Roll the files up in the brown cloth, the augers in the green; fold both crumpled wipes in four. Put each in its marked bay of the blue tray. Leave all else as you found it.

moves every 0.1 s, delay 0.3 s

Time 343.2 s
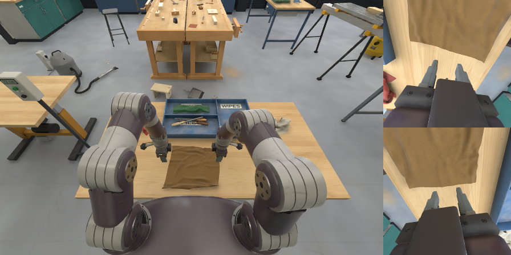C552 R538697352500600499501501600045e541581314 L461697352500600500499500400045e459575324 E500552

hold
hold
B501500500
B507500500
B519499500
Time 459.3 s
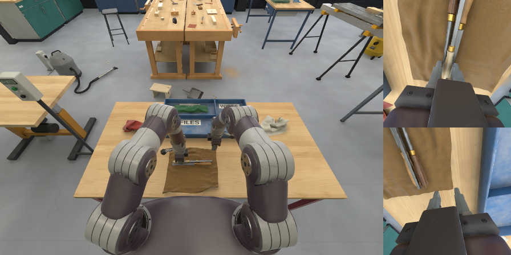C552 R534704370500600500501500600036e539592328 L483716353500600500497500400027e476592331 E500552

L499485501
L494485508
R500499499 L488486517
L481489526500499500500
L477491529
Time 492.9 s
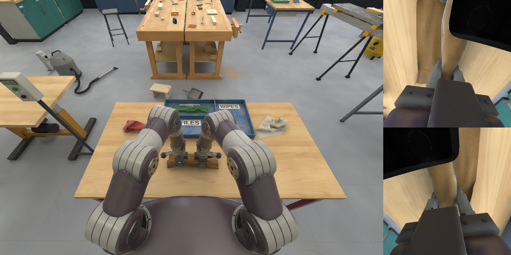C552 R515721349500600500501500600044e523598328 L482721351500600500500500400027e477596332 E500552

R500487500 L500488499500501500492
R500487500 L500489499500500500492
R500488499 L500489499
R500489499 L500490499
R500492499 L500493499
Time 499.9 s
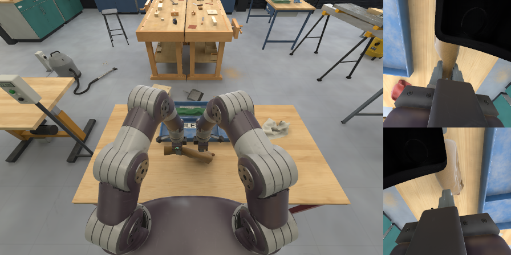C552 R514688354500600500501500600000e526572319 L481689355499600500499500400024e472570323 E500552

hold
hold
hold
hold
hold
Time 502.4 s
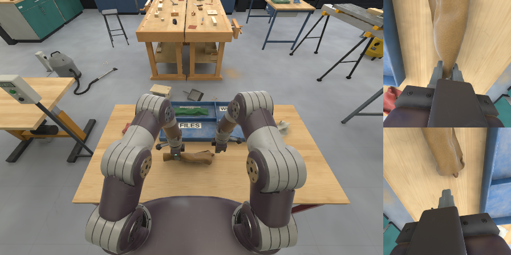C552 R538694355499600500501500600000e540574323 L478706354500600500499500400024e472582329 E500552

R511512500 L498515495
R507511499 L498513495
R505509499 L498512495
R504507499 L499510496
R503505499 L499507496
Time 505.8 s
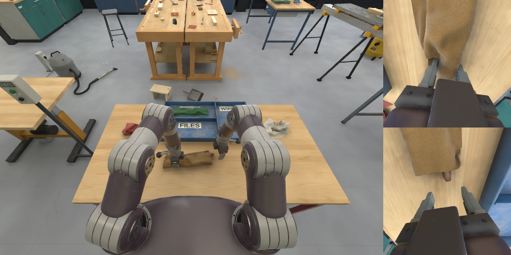C552 R543716364500600500481500598068e544596333 L476719351500600501499501400046e472594333 E500552

R499503499500500500492
hold
R500499499501500500492
hold
R500499499500501500492
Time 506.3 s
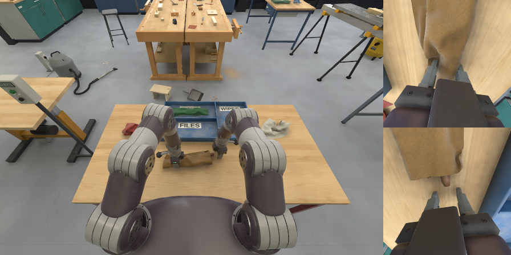C552 R542720365500600500480500598044e544601334 L476719351500600500499500400046e472594333 E500552

hold
R500499500500500500492
hold
R500499499500500500492
hold
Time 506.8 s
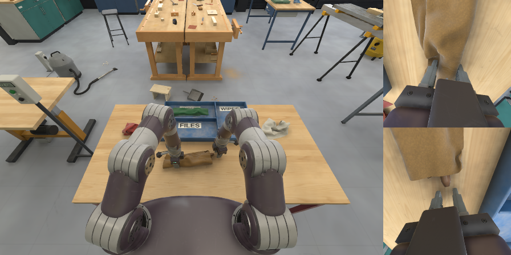C552 R542720365500600500481500598028e544601334 L476719351500600500499500400046e472594333 E500552

R500499499500500499495
hold
R498499499500500500497
R495499498
R492499497
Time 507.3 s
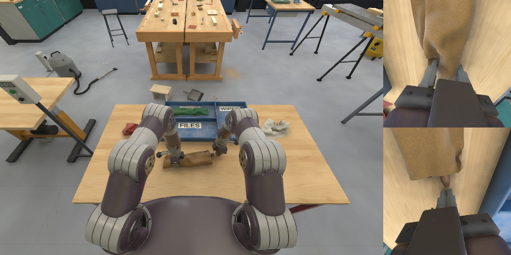C552 R543720365500600500481500598005e543601334 L476719351500600500499500400046e472594333 E500552

R489499496
R487499496
R487499496
R487499497
R487499497
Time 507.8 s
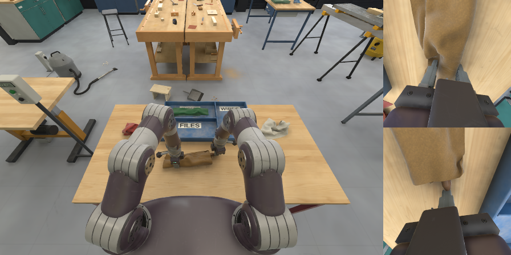C552 R539720365500600500481500598000e541601334 L476719351500600500499500400046e472594333 E500552

R488499497 L500499499
R491499497
R495499498
hold
hold
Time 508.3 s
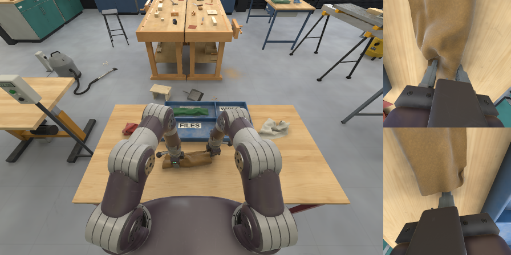C552 R533720363500600500481500598000e536600333 L476719351500600500499500400046e472594333 E500552

hold
hold
hold
R500499498
hold
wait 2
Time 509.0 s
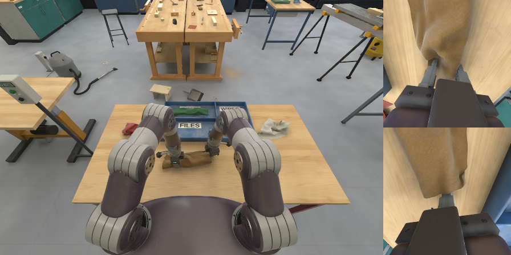C552 R532720363500600500481500598000e536600333 L476719351500600500499500400046e472594333 E500552

hold
R501499499
R504499500
R508499500
R512498497
R513498492
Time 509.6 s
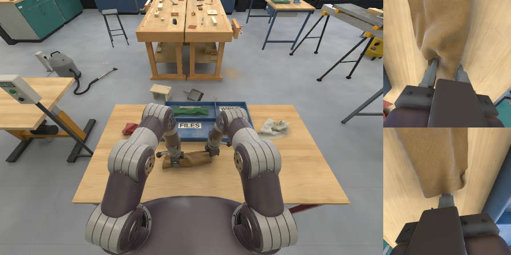C552 R532720363500600500481500598000e536600333 L476719351500600500499500400046e472594333 E500552

R509499484
R504500478
R498500481
R493500488
R490500493
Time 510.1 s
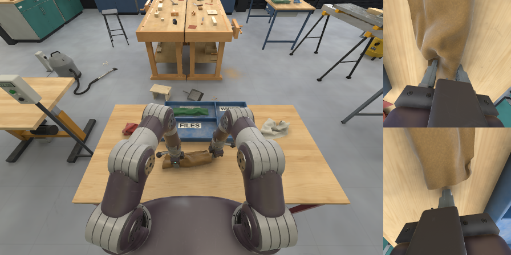C552 R537720359500600500481500598000e539599333 L476719351500600500499500400046e472594333 E500552

R488500496
R490499497
R493499498
R496499498
hold
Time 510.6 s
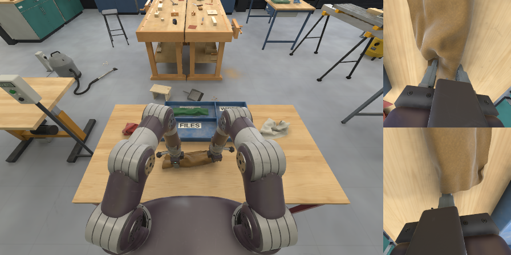C552 R533720354500600500481500598000e536597331 L476719351500600500499500400046e472594333 E500552

hold
hold
R502498500 L500499499500500500520
R505497500 L500498498
R509496501
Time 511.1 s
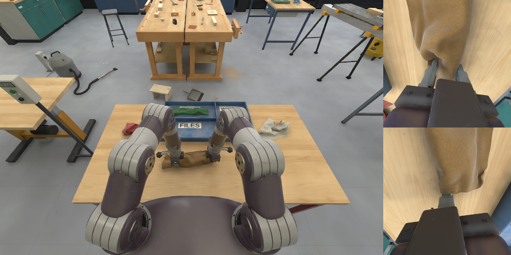C552 R532720353500600500481500598000e535597331 L476719351500600500499500400046e472594333 E500552

R511494501 L500496498
R507490503 L500491498
R502486506 L500485498
R499483508 L499482499
R498482508 L499481499
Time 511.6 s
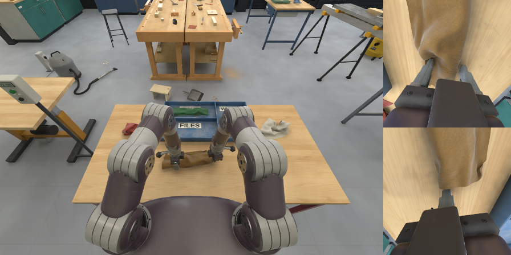C552 R535719354500600500481500598000e538596331 L476719350500600500499500400066e472594333 E500552

R498486506 L500484500
R498490504 L500488499
R499494501 L500494499
hold
L500499499
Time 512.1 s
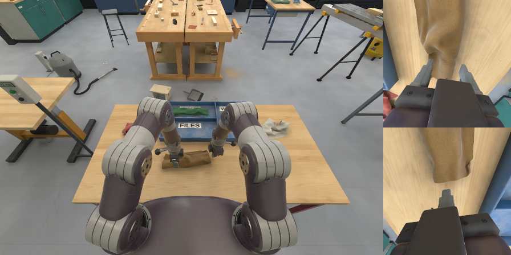C552 R535711358500600500481500598000e538590330 L476710350500600501499501400066e472586330 E500552

hold
R498499501500500500540 L498499500
R488497510500500500540 L486497507
R476495519501500500540 L474495514
R471494523501500500533 L467494517
R472493522 L469494516
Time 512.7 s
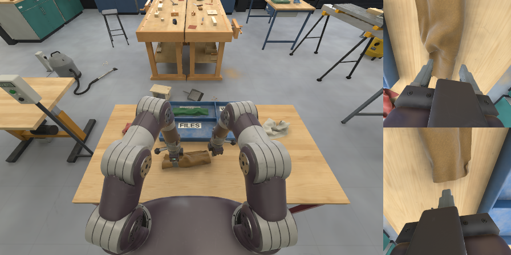C552 R534710359500600500481500598012e538589330 L475708351500600500499500400066e471584330 E500552

R483495513 L481495510
R495498503
hold
L501499498
hold
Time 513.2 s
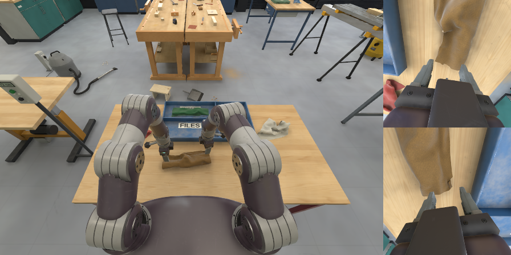C552 R523707369501600500481500598060e531592331 L463706358500600500499500400066e461584332 E500552

hold
R496504501500502500492 L500505501500500500492
R491509502500504500500 L501511503
R486515504500506500492 L502518504
R484519504500507500500 L502521505500500500492
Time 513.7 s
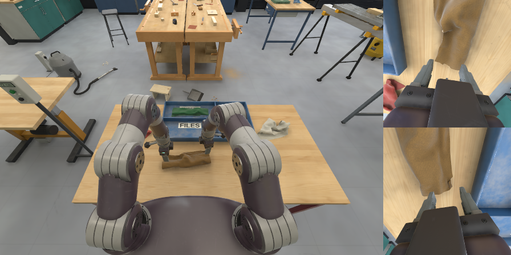C552 R522708369500600500481500598058e531592331 L462706358500600500499500400066e460584332 E500552

R489520503500505500492 L501521503
R496518501 L500518501501500500492
R499515499501501501493 L500514500
R500512498 L501511499500500500492
R501508499 L501507499
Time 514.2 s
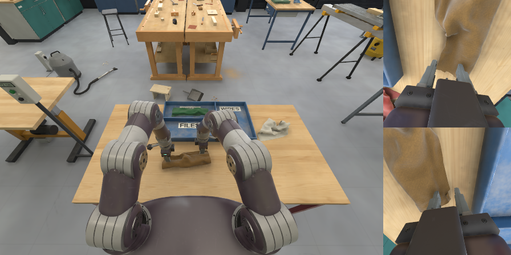C552 R516717371501600499491501600036e527602333 L463717360500600500499500400042e461593335 E500552

R500504499 L500504500501500500492
hold
L500500499500500500492
L500500499
L500500500500500500492
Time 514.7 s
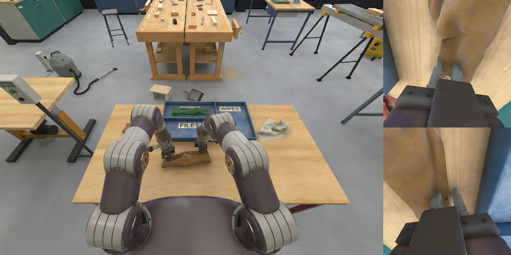C552 R516722372500600500491500600029e526607334 L463722361500600500499500400026e461599337 E500552

hold
hold
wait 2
R500502499500500500497
hold
R500502499501500500497
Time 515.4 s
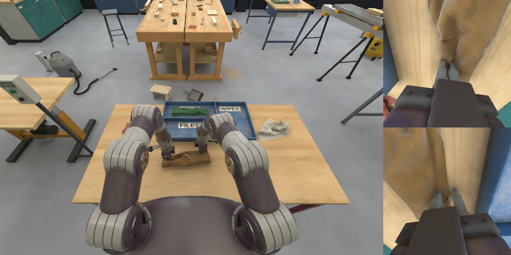C552 R516722372500600500491500600029e526607334 L463722361500600500499500400010e461599337 E500552

L500500499500500500503
R501502500501500500497
hold
R500502500500500500497 L500499500500500500497
hold
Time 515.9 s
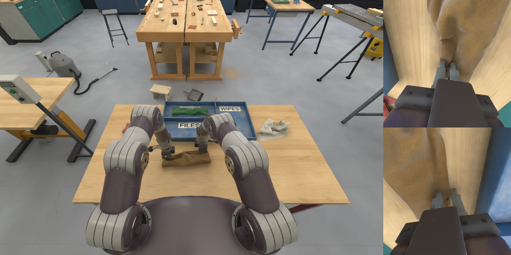C552 R516722372500600500491500600022e526607334 L463722361500600500499500400013e461599337 E500552

R500502500501500500497
hold
R501502499501500500497
L501500499
R500502500501500501497
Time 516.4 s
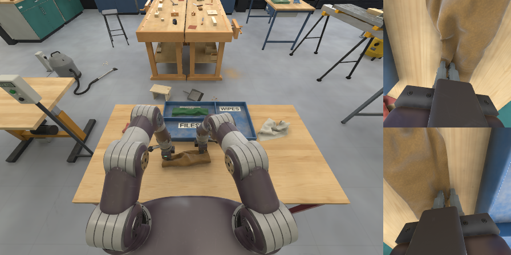C552 R516722372500600499491501600017e526607334 L463722361500600500499500400010e461599337 E500552

hold
R501502500501500500497
hold
R500502499500500500497
hold
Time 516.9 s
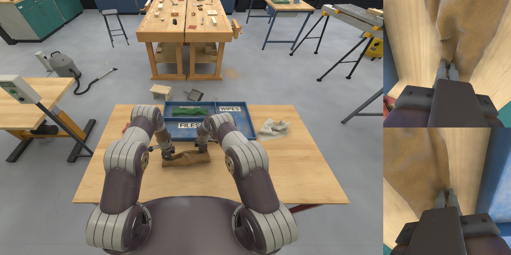C552 R516722372500600500491500600009e526607334 L463722361500600500499500400010e461599337 E500552

hold
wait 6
R501500500
R502498501
R503495503
R503492504
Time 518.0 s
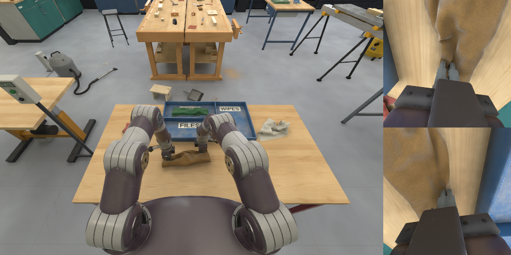C552 R516722372500600500491501600003e526607334 L463722361500600500499500400010e461599337 E500552

R503493506
R504496507
R505499508
R504499509
R503499507
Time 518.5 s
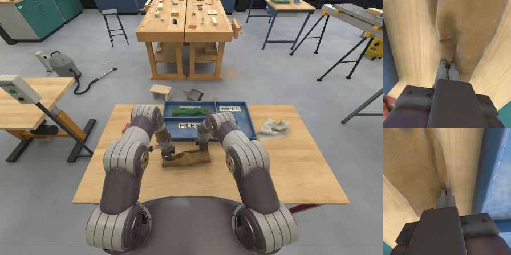C552 R517719374500600500491500600003e527606334 L463722361500600500499500400010e461599337 E500552

R502499505
hold
hold
hold
R501501500501500500525 L500498499500500500520
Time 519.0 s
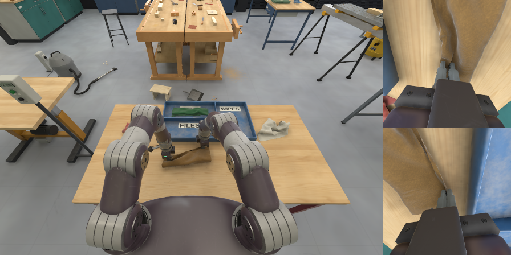C552 R519719378500600500491500600003e529608335 L463722361500600500499500400010e461599337 E500552

R501503501 L500496499
hold
L500498499
R500499499
hold
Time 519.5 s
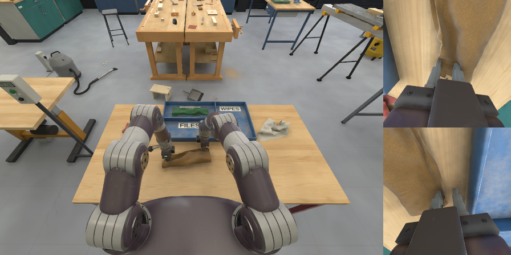C552 R519720379500600500491500600028e529609335 L463721361500600500499500400030e461598336 E500552

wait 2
R500497500 L500497500
R500494500 L500494500
R500491500 L500490500
R500489500 L501488500
R500487501 L501487500
R500486500500499500500 L501486499
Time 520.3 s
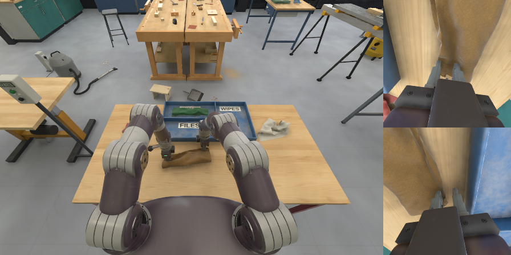C552 R519720379500600500491500600028e529608335 L463720361500600500499500400030e461597336 E500552

R501484497500498500500 L502483497500497500500
R500481495500498500500 L505481495500495500500
R500483493500498500500 L505483494500496500500
R500488494 L503488495500497500500
R500493497499499500500 L502494498
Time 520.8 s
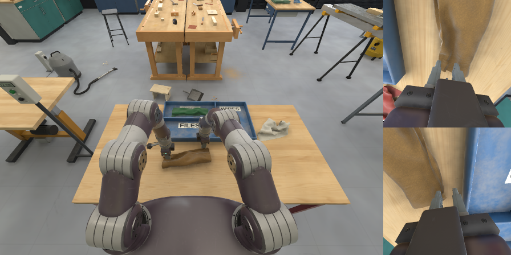C552 R519713379500600501490499599028e529602334 L463713361500600500501500400030e461590334 E500552

hold
L500499500
hold
R500499497500500500540 L500499497500500500536
R499499490500500500540 L502499491500499500500
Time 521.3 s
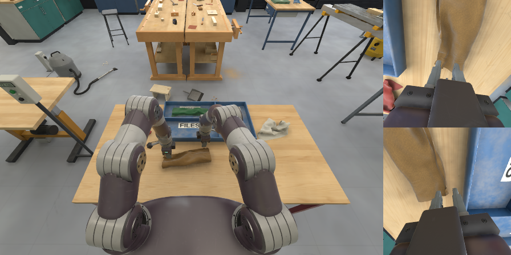C552 R519707377500600500487500599028e529597334 L465707359500600500505500400030e462585333 E500552

R497499481501500500540 L505499484
R495499468501499500520 L508499475500498500500
R494498459500499500500 L510498469500497500500
R494498456 L511499465500497500500
R493499455499499500500 L511499465500497500500
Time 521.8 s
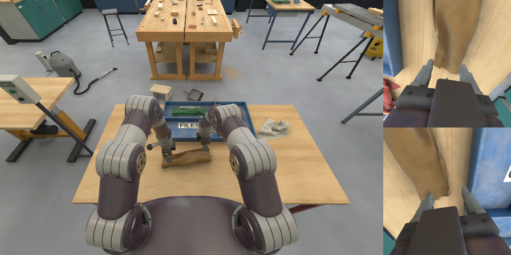C552 R519707375500600500487500599070e529595332 L465707357500600500506500400066e463584332 E500552

R493499455 L511499465500497500500
R493499456500499500500 L511499466500498500500
R493499456 L511499465500498500500
R494499457499499500500 L511499467500497500500
R495499464 L509499473
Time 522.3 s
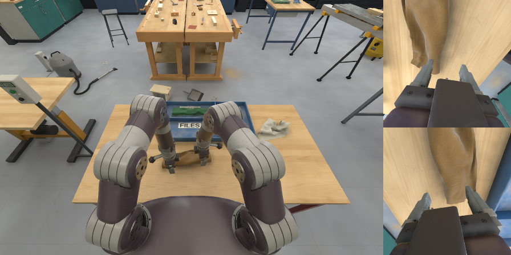C552 R515707351500600500486500599088e524586325 L472707339500600501512501401066e470581327 E500552

R496500475 L506499481499499500500
R498500487 L503499489
hold
hold
R500499499500499500500
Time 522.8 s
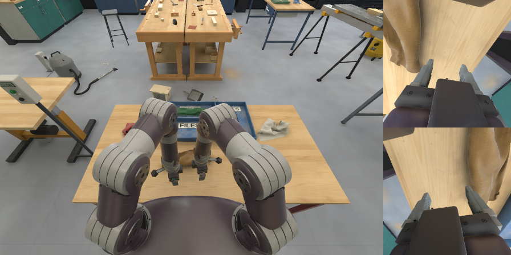C552 R511707332500600501484499599088e518582318 L477707324500600501516501401066e477580323 E500552

R500499499
hold
B501500500
B509501500
B523502499
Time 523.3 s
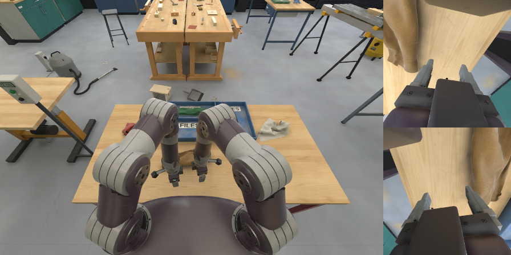C552 R511707330500600500484500599088e518581317 L477707323500600500516500401066e477580322 E500552

B537503499
B546504499
B549505499
B545505499
B535504499
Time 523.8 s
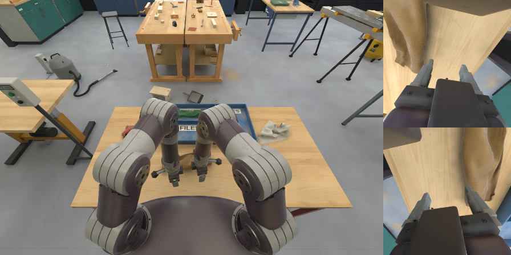C551 R511706332500600501484499599088e517582320 L477706324500600501516501401066e477580325 E500552

B519502499
hold
hold
hold
hold
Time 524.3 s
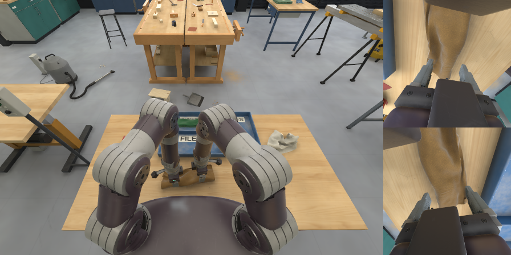C552 R512707328500600500484501599088e518581314 L477707321500600499516499401066e478580319 E500552

hold
hold
hold
hold
R501504498 L500504498
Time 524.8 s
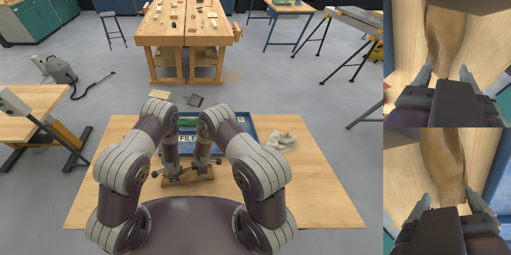C552 R511707331500600500484500599088e518582318 L477707323500600500516500401066e477580322 E500552

R501510499 L500510499
R502517499 L500517500
R502520499 L500520500500499500500
R502519498 L500519499
R501516498 L500515498
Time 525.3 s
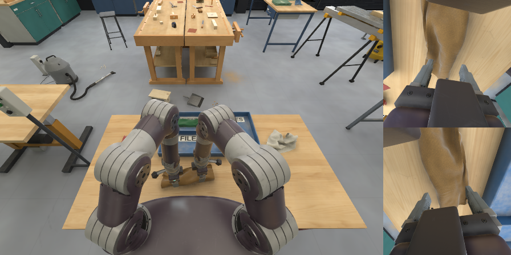C552 R512709331500600500484500599088e517584319 L477709323500600500516500401066e478582323 E500552

R501512498 L500512498
R500509499 L500510499
R500507499 L500507500
R500505499 L500504499
L500502499
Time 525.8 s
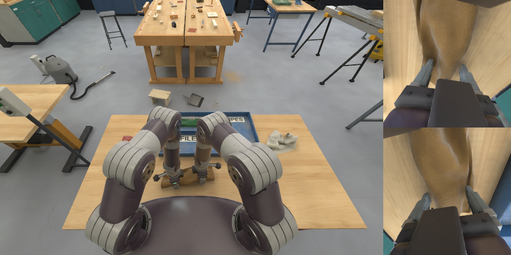C552 R512719330500600500484500599088e517593321 L477719322500600500517500401066e479592326 E500552

hold
hold
hold
R500499499500500500460 L500499499500500500472
R500499499500500500460
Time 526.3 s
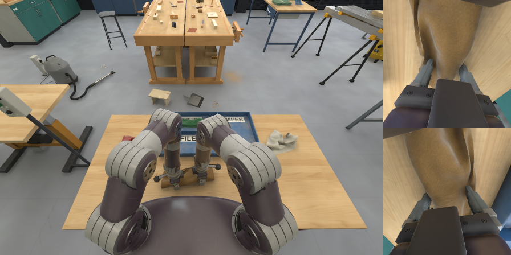C552 R512721330500600500484500599088e517595320 L477721322500600500517500401066e479594326 E500552

R500500499500500500460
R500500500500500500490
R500500500501500500490 L500500499500500500497
R500499500501500500490
R500499500500501500490 L500499498
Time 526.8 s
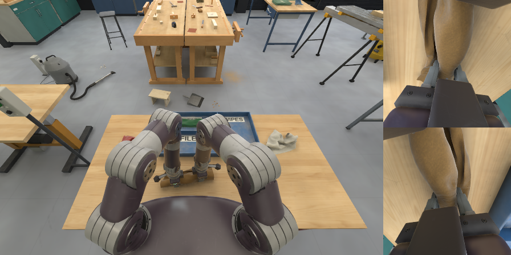C552 R512721330500600500483500599044e517595320 L477721323500600500517500401039e479594326 E500552

hold
hold
hold
hold
hold
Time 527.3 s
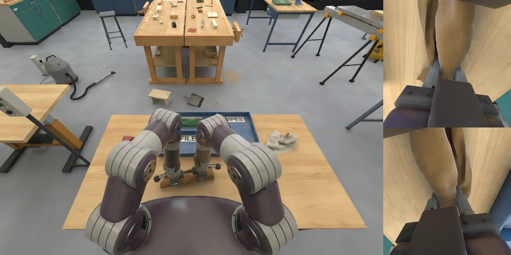C552 R512721330501600499482501598043e517595320 L477721323500600500517500401037e479594326 E500552

hold
L500500499500500500490
hold
hold
R499500501501501501500
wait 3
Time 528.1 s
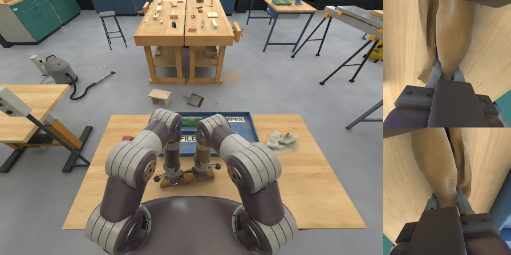C552 R512721330501600499482501598044e517595320 L477721323500600500517500402029e479594327 E500552

hold
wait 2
R500495501 L500494498
R500490500 L500489498
R500487500 L500486498
R499486499 L500487498
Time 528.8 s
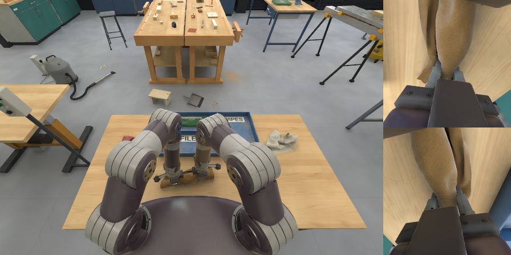C552 R512721330500600500482500598044e517595321 L477721323500600500517500402029e479594326 E500552

R499491500 L500492498
L501497499
hold
R500498501
hold
